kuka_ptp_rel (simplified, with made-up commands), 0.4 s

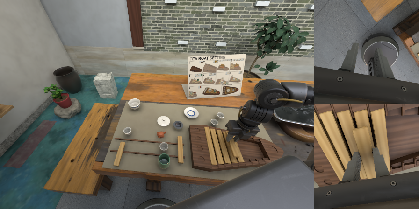R joints 102 83 -121 133 -75 -11 -19, 296 -469 99, 0 1 -100, -40 -92 -1, 25. L joints 136 63 -132 125 -79 16 -20, 400 430 260, 0 0 -100, 24 -97 0, 32. Torso joints 744. Base. Head -19 46. Camera 126 -26 660, 66 -22 -72, -32 -95 0

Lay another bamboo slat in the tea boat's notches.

R: PTP_REL {A1 -0.99, A2 11.39, A3 2.71, A4 -9.59, A5 -1.06, A6 1.42, A7 -20.09}
R: GRIP(15.8)
L: PTP_REL {A1 -0.06, A2 -0.06, A3 0.00, A4 -0.08, A5 0.04, A6 0.01, A7 -0.02}
